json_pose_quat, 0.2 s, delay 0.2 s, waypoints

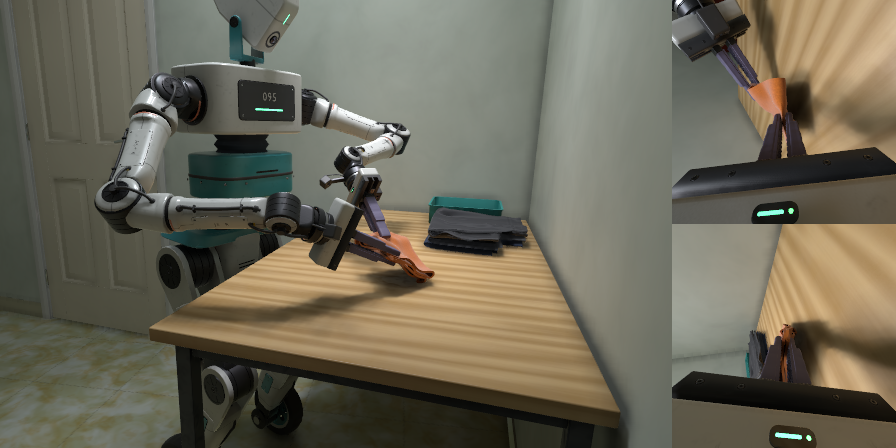R 561 -68 853, 43 80 -42, -27 -33 -91, 10. L 486 27 864, 68 -40 -61, -53 30 -79, 8. Base. Camera 997 -857 1120, -58 79 -22, 80 59 2
{"right": {"position": [0.561, -0.068, 0.853], "rotation": [0.529, -0.807, 0.237, -0.110], "gripper": 0.010}, "left": {"position": [0.486, 0.027, 0.864], "rotation": [0.218, -0.450, 0.778, -0.381], "gripper": 0.008}, "base": [0.000, 0.000, 0.000]}

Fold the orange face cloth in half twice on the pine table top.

{"right": {"position": [0.549, -0.074, 0.845], "rotation": [0.512, -0.818, 0.236, -0.114], "gripper": 0.005}, "left": {"position": [0.474, 0.020, 0.853], "rotation": [0.218, -0.449, 0.778, -0.382], "gripper": 0.004}}
